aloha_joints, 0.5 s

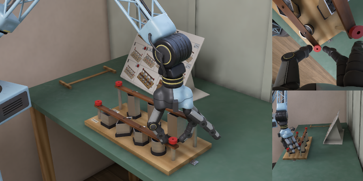R joints 43 41 -40 106 37 46 -44, 255 -616 104, 1 0 -100, 53 -85 1, 33, tips 0 -29 176, 30 119 162, 0 27 178, -30 125 157. Torso joints 519. Base. Camera -624 -1020 719, 77 47 -43, 50 -87 -5
[0.747, 0.715, -0.697, 1.852, 0.637, 0.804, -0.769, 0.22, 0.000, -0.029, 0.176, 0.030, 0.119, 0.162, 0.000, 0.027, 0.178, -0.030, 0.125, 0.157, 0.519, 0.000, 0.000, 0.000]

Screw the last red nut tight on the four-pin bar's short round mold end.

[0.746, 0.718, -0.701, 1.850, 0.640, 0.808, -0.758, 0.16, 0.000, -0.023, 0.176, 0.030, 0.124, 0.157, 0.000, 0.022, 0.178, -0.030, 0.124, 0.157, 0.519, 0.000, 0.000, 0.000]
